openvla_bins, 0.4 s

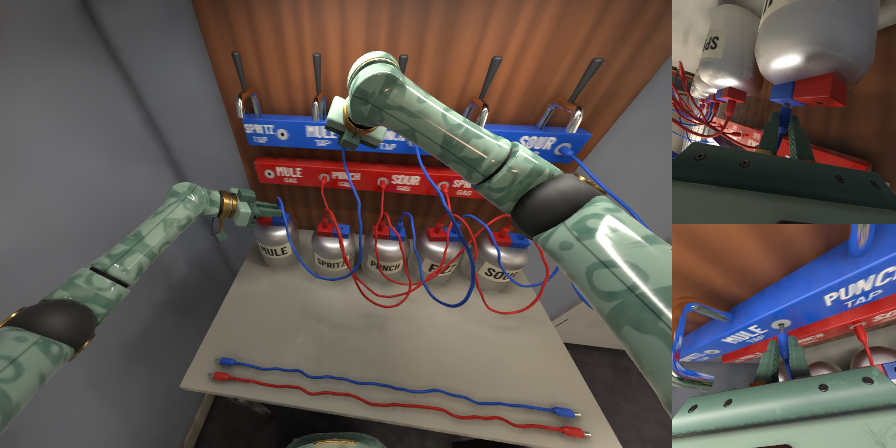R 24 -194 525, -15 -2 99, 93 32 15, 15. L -170 -38 641, 73 6 68, -52 -60 61, 15. Base. Camera 615, 0 -72 -69

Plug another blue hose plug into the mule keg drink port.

126 135 124 128 128 128 0 128 128 128 128 128 128 0 129 128 128
